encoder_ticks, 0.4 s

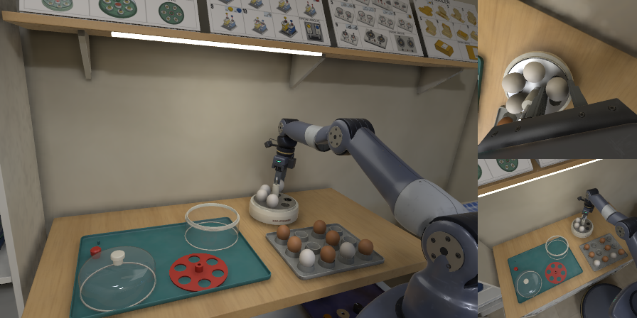R joints 19 76 16 3 84 -44, 722 -211 111, 7 3 -100, 42 -91 0, 42. Torso joints 572. Base. Camera -52 612 540, 75 -59 -29, -60 -79 7
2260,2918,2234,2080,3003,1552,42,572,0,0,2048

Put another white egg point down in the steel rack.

2255,2919,2257,2080,2980,1555,36,572,0,0,2048
